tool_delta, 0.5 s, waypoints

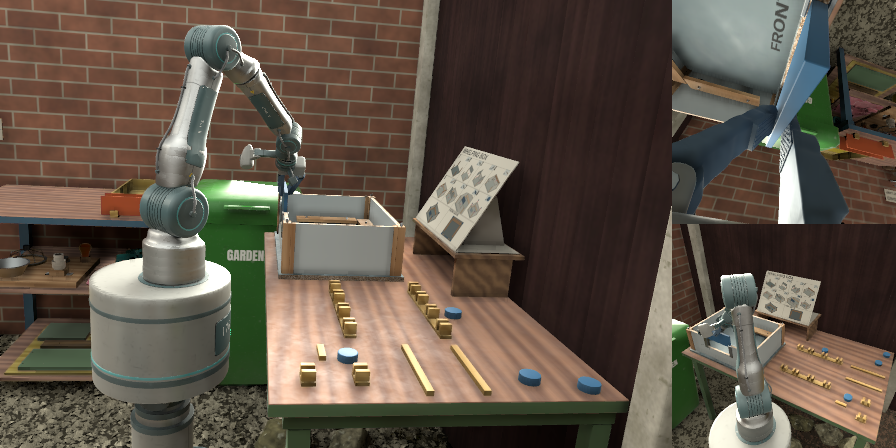R -153 330 1840, -9 76 64, -99 -1 -13, 10. Base. Camera 1312, 2 23 97, 100 -7 0

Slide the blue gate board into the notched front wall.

R523500527500500500491 B500500500
